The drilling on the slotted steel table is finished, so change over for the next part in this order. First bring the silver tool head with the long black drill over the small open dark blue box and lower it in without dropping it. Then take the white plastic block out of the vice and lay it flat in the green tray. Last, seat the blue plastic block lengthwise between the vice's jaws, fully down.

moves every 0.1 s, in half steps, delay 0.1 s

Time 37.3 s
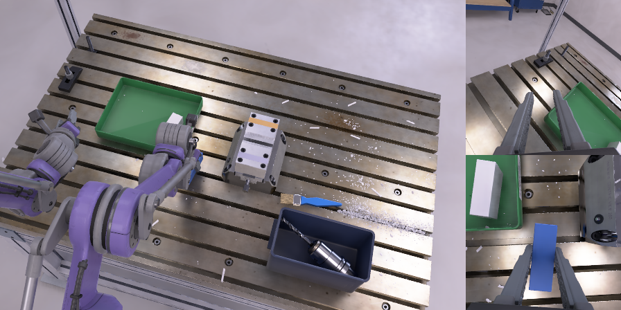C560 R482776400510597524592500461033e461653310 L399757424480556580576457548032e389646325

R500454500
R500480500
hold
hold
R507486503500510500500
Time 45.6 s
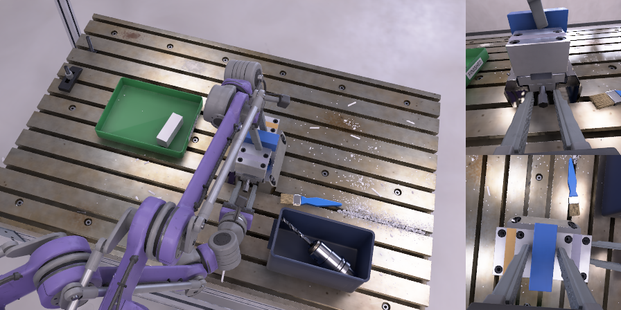C560 R529759409525596493473500404046e477684317 L520781386525542587596498473032e438690301

R500496500 L500500500
R500476500 L496494486
R501456497 L488486474
R508440487 L470474472500498500500
R517434475 L450466478500494500500
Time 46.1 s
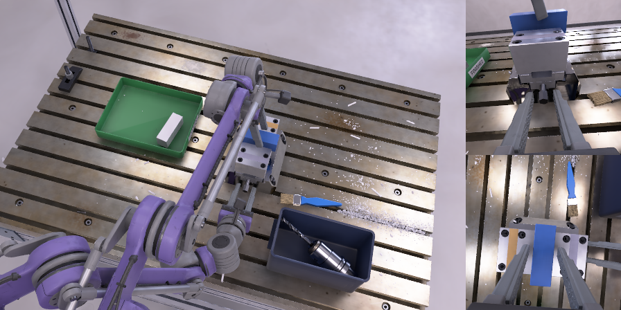C560 R529752409525597493473500404046e477678316 L518779383525542587596498473032e438684300

R528438455 L433460486500492500500
R537450437 L421456493500492500500
R543456431 L417454495500492500500
R539460436 L421458497500490500500
R531468449 L437466499500492500500
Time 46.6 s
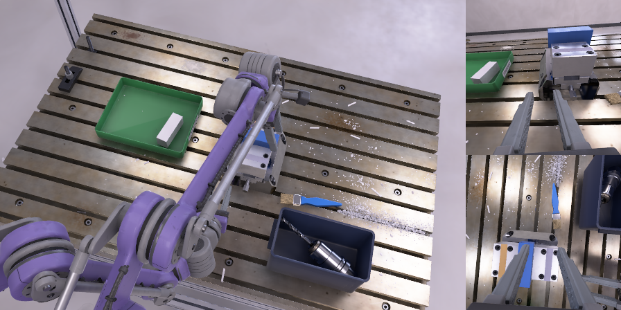C560 R539737394525597493473500404046e479655305 L498767380519542589598498480032e432666301

R522476464 L456476498500494500500
R512488482 L477488498
hold
hold
L501500502
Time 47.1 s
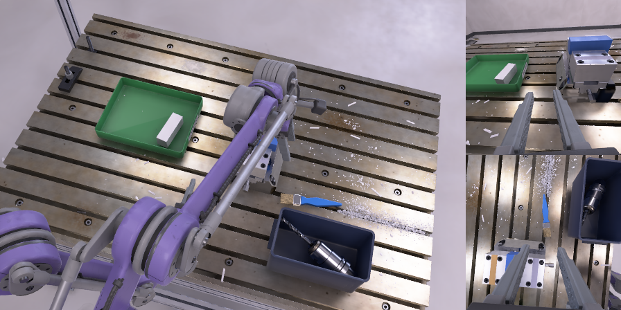C560 R543733387525597493473500404046e479651302 L490763379516542589599498483032e429662301

hold
hold
L500502500
L501502502
hold
hold
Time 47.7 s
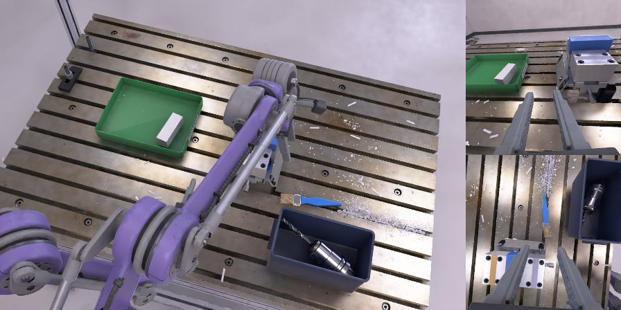C560 R543733387525596493473500404046e479651302 L490763380516542589599498483032e429662301

hold
hold
hold
hold
hold
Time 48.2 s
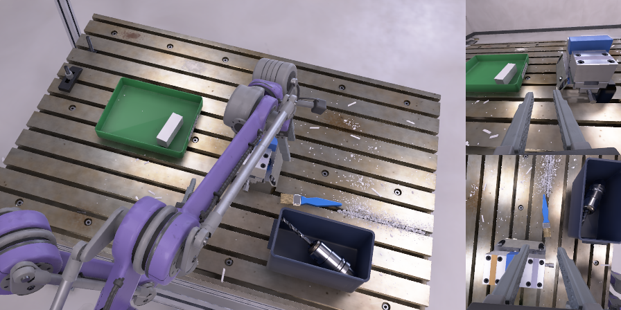C560 R543733387525596493473500404046e479651302 L490763380516542589599498483032e429662301

hold
hold
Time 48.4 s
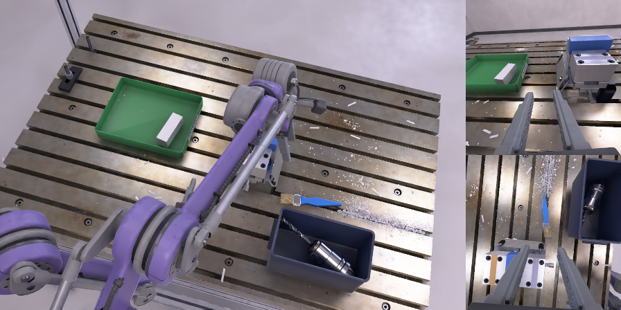C560 R543733387525597493473500404046e479651302 L490763380516542589599498483032e429662301

hold
hold
hold
hold
hold
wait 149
done
